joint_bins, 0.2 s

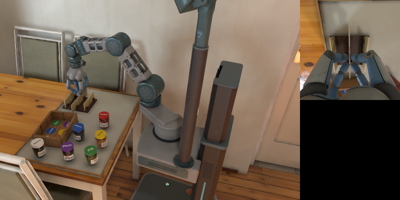R joints 35 -31 35 79 0 66 -146, 652 -124 103, 0 0 -100, -79 61 0, 20, tips 0 -20 155, 19 0 155, 0 19 155, -19 0 155. Torso joints 480. Base. Camera -196 1016 951, 28 -79 -55, -93 -36 4

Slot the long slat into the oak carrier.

128 128 131 129 128 124 128 48 128 127 128 128 128 128 128 128 128 128 128 128 128 128 128 128
